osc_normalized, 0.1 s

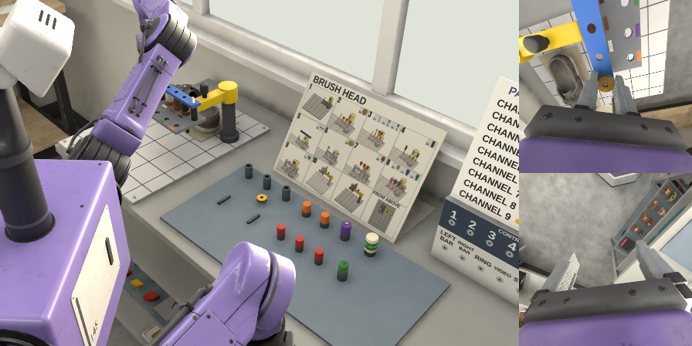R 380 -189 334, 0 0 -100, 0 100 0, 94. L 81 792 259, 0 0 -100, -94 -35 0, 26. Base. Camera 398 -591 1001, -3 79 -61, 100 3 0

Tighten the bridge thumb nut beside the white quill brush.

[0.000, 0.000, 0.000, 0.000, 0.000, 0.000, -1.00, 0.000, 0.000, 0.000, 0.000, 0.000, -0.349, 1.00, 0.000, 0.000, 0.000]
